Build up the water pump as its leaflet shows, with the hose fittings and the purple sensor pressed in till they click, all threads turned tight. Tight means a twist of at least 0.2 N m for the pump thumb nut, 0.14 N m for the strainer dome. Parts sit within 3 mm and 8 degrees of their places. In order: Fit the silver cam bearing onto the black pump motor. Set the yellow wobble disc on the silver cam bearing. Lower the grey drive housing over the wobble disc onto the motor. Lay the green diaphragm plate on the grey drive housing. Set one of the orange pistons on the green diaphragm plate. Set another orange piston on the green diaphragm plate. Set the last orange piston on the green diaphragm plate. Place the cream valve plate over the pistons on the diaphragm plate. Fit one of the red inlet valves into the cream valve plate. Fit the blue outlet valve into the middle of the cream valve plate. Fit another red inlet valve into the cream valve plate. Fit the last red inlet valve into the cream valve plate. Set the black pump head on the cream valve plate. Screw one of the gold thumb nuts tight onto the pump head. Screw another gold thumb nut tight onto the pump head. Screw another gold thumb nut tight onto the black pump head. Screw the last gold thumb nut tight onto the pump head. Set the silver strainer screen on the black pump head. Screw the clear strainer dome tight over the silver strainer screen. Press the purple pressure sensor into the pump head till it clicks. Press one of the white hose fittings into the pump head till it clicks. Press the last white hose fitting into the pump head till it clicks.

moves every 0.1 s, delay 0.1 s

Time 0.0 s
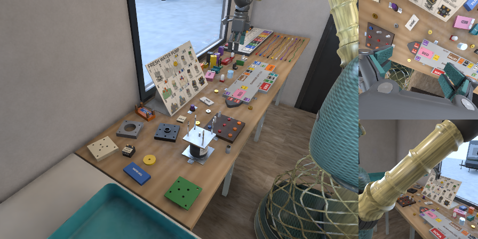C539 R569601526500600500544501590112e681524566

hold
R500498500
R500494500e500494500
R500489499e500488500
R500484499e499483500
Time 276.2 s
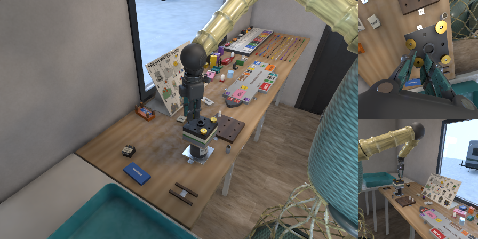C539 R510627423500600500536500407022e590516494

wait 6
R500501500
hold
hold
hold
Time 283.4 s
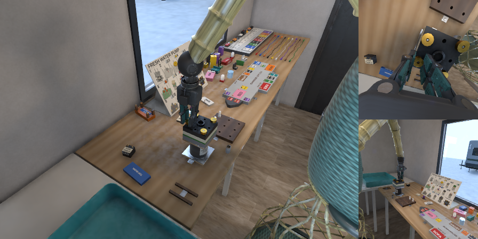C539 R507632421499600499587501450022e576477426

R501501502500499499500
hold
R500500500501497500500
R500500499500480500500
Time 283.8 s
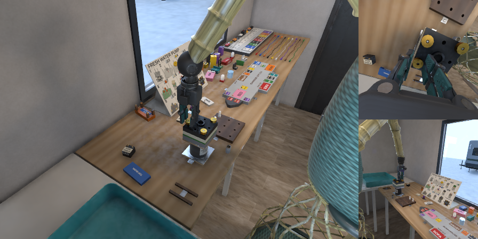C539 R507633421500600500587500451031e575477427

R500500499500460500500e504506531
R500500501500451500500
R500500501499449500500
R500500499499449500500e506513541
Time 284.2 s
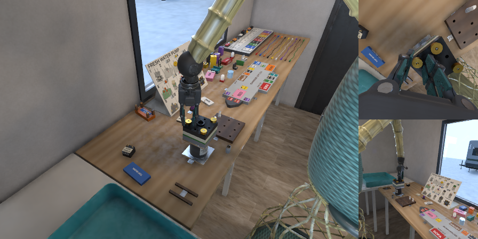C539 R507633421500600500600500509031e577479437

R500500499500449500500e506516540
R500500500500449500500
R500500500500450500500e506519537
R500501499500450500500
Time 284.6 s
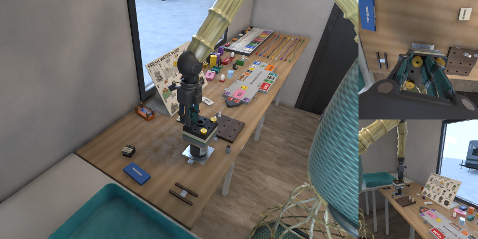C539 R507632421500600500564500577031e579486454

R500501499500449500500e505522535
R500500499499449500500
R500500500499449500500
R500500500500449500500e505522527
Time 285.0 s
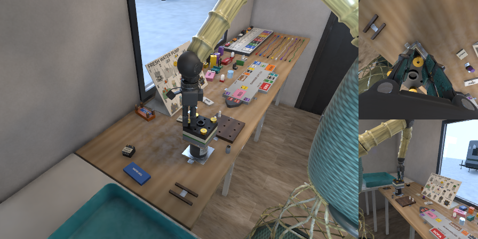C539 R507633421500600500481500598031e582497473

R500500499500449500500
R500500499499449500500e504523523
R500500499499449500500e504523522
R500500500500449501500
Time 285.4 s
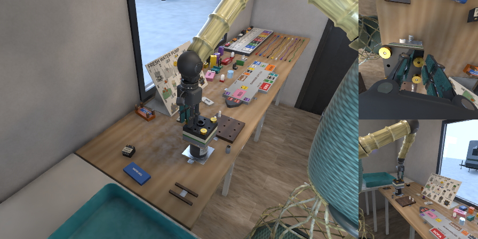C539 R507633421500600500417500556031e584507483

R500500500500449501500e503520516
R500500499500449500500
R500501500500449500500e502520514
R500500500500449500500e503519514
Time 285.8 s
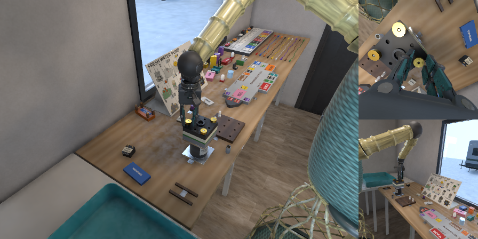C539 R507633421500600500400500491031e585514488

R500500499500449500500e502519512
R500500499500449500500
R499501500500452500500e502515509
R500501500500469500500
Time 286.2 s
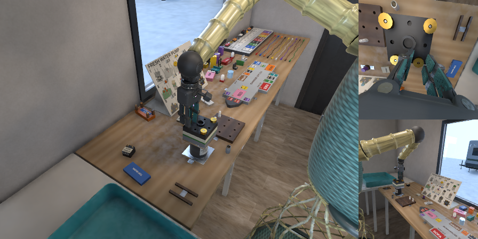C539 R507633421500600500436500423031e586521493

R500500500500489500500
hold
R500500499
R500500500500500500481
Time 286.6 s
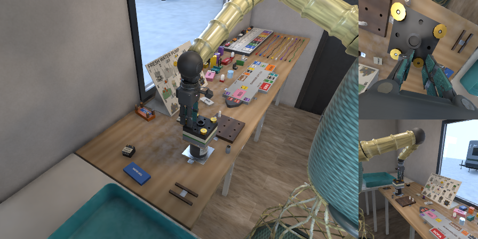C539 R507633421500600500451500413031e586524495

R500500500
hold
hold
hold
hold
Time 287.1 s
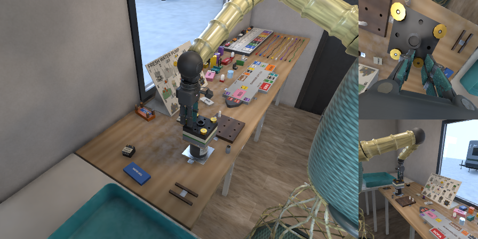C539 R507633421500600500451500413023e586524495

hold
hold
R500500500500503500500
R500500500500520500500e500497499
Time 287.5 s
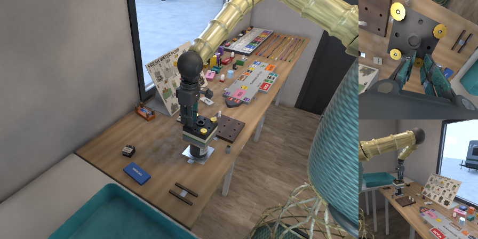C539 R507633421500600500451500413022e586524495

R500500500500539500500
R500500500500549500500e498485491
R500500500500551500500
R500500500500551500500e498482488
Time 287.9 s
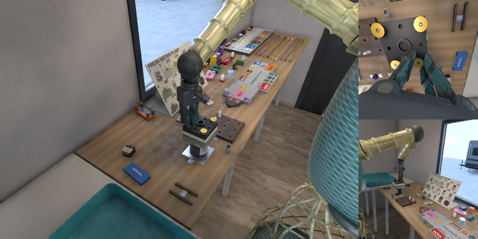C539 R507633421500600500410500456022e585520492

R500500501500551500500
R501500501500551500500e498482487
R501500501501551500500
R501500501501551499500e496481483
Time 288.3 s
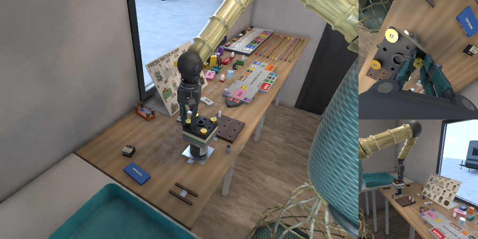C539 R507633421500600499405500532022e585512487

R501500501501551499500
R501500501501551499500e496479479
R501500501501551499500
R501500501500551499500e495478475
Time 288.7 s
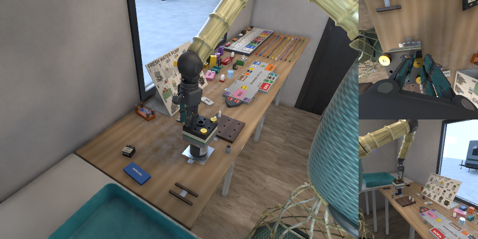C539 R506633421499600500464500593022e583500476

R502500501500551499500e495478473
R502500501501551499500e495478471
R502500501501551499500
R502500501501551499500
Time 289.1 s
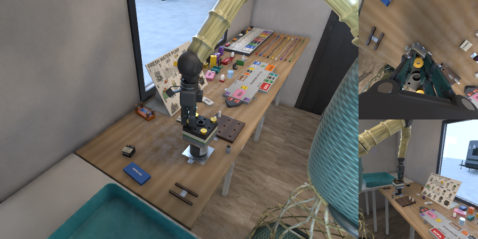C539 R506633421499600499531501595022e581493467

R502500501501551499500e494480464
R502500501501551499500
R502500501501551499500
R502500501501551499500e493485460
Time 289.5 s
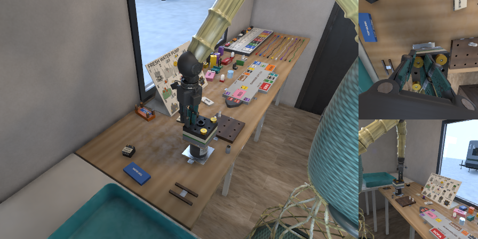C539 R507633421499600499593501536022e578483447

R502500501501551499500
R502500501501551499500
R501500501501548499500e494492461
R501500501501531498500
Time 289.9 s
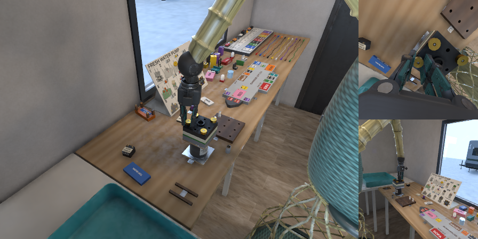C539 R507633421499600499592501461022e576478431

R501500501501512499500
hold
hold
R500500500500500500500
hold
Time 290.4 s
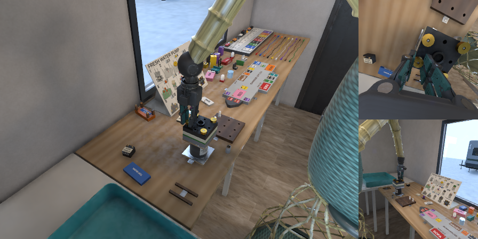C539 R507633421499600499587501451022e576477429

hold
hold
R500500500500500500510
R501500501500499500509
R501500501500499499500
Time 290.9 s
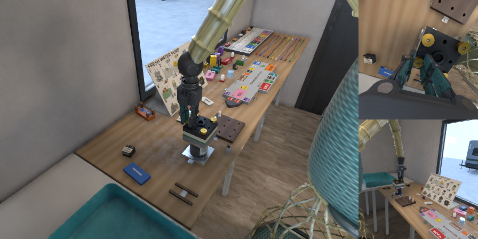C539 R507633421499600499587501451025e576477428

hold
R500500500501499500500
R500500500500484500500
R500499499500463500500
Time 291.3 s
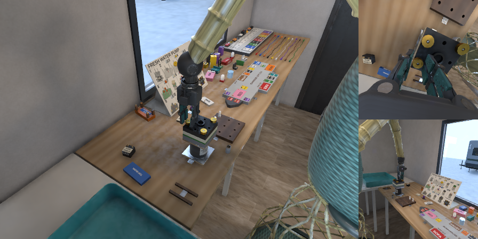C539 R507633421500600500588500452031e576477428

R500500500500452500500e506509538
R501501500500449500500
R500500500499449500500
R500499499499449500500e506516540
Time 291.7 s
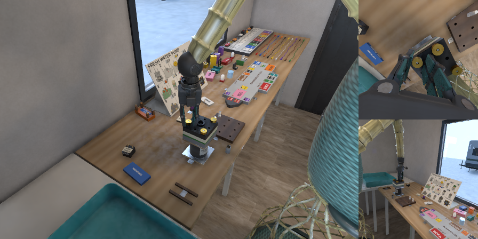C539 R507633421500600500599500517031e578481443

R500500499500449500500e505518539
R500501500500449500500
R500501500500450500500e505522535
R499501500500450500500
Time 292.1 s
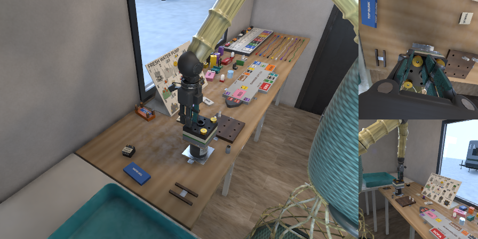C539 R507633421500600500550500587031e581491464

R500500499500449500500e505523532
R500499499499449500500
R500500500499449500500
R500501500500449500500e504522524
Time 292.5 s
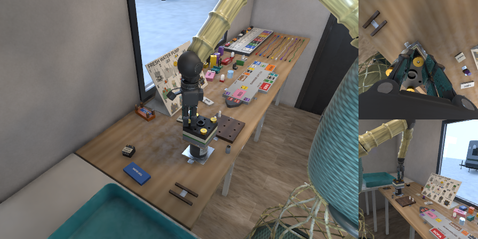C539 R507633421500600500474500597031e583501476

R500500499500449500500
R500501500500449500500e504522520
R500501499500449500500
R500500500500449500500e504521518
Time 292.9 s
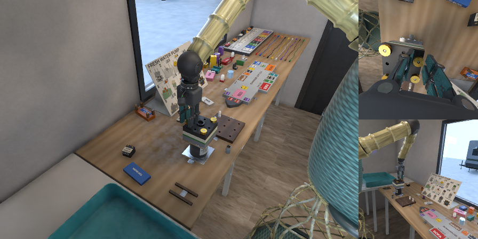C539 R507633421500600500413500550031e584510485

R500499499499449500500
R500500500499449500500e503519514
R500500500500449500500e503518513
R500500499500449501500
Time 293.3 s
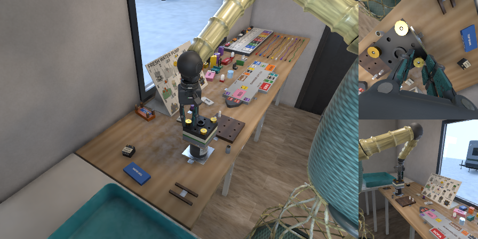C539 R507633421500600500401500484031e585517490

R500500499500449500500e502516510
R500500499500450500500
R500500500500465500500
R500501500500485500500
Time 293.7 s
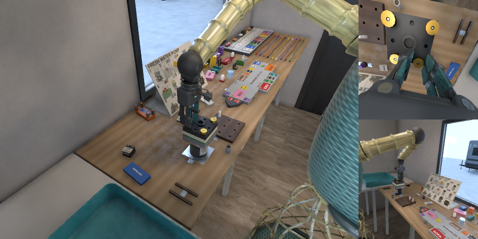C539 R507633421500600500441500419031e586524495

Re501505503
hold
hold
R500499500500501500481
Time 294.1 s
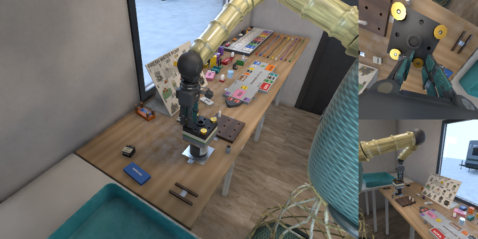C539 R507633421500600500453500412031e586526496

hold
R500500500500500500500
R500500500
hold
